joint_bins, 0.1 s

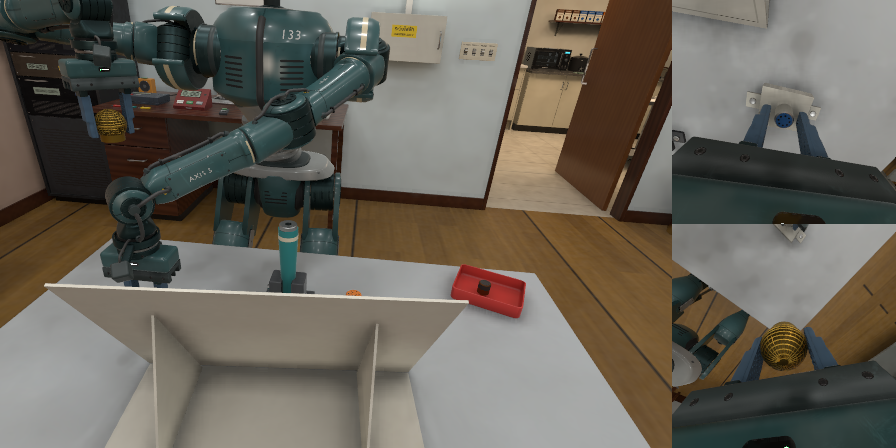R joints 110 67 -94 131 -75 95 -167, 328 -243 311, 1 1 -100, 79 -62 0, 53. L joints 72 -22 -105 28 90 -71 53, 501 -123 40, -1 -1 -100, 0 -100 1, 36. Torso joints 411. Base. Camera 1036 227 506, -89 -5 -45, -8 100 5

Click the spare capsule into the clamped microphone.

128 128 128 128 128 128 128 102 127 127 128 125 128 128 127 85 128 128 128 128
